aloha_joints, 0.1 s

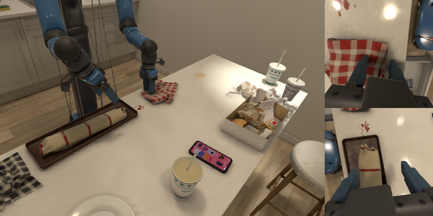R joints 17 31 83 30 -108 -99, 623 -272 1076, 19 44 -88, 98 -1 21, 94. L joints -22 22 76 -1 -93 -82, 557 23 939, 10 -3 -99, -96 24 -10, 46. Torso joints 808. Base. Camera 1194 -635 1560, -49 61 -63, 73 68 9
[-0.389, 0.392, 1.327, -0.011, -1.619, -1.429, 0.49, 0.299, 0.538, 1.444, 0.519, -1.877, -1.720, 1.00, 0.808, 0.000, 0.000, 0.000]

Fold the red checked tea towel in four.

[-0.389, 0.393, 1.316, -0.011, -1.609, -1.429, 0.49, 0.299, 0.538, 1.444, 0.519, -1.877, -1.720, 1.00, 0.808, 0.000, 0.000, 0.000]
